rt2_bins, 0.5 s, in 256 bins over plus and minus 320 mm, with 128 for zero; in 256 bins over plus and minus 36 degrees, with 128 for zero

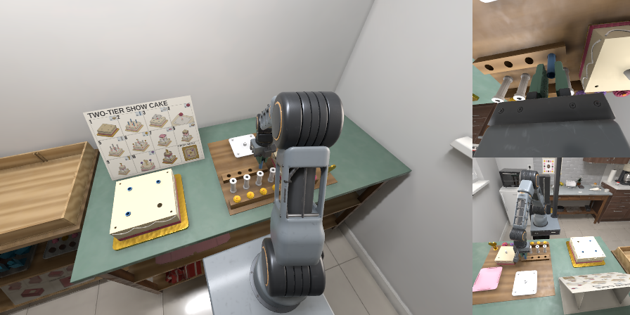R 469 -129 90, -1 0 -100, -2 -100 0, 15. Base. Camera 14 141 683, 63 -21 -75, -32 -95 0

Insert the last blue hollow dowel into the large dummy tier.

0 128 128 137 128 128 128 227 128 128 128
